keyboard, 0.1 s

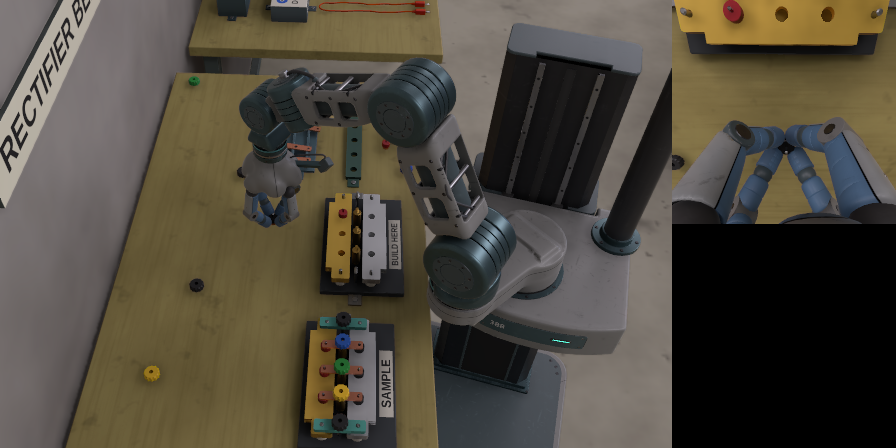R -105 1031 946, -1 100 0, -73 0 -68, 13, tips 0 -12 158, 16 0 157, 0 19 158, -15 0 157. Base. Camera 1122, 1 75 67, 100 -1 0

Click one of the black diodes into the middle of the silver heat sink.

> d22 r1 e1 x13
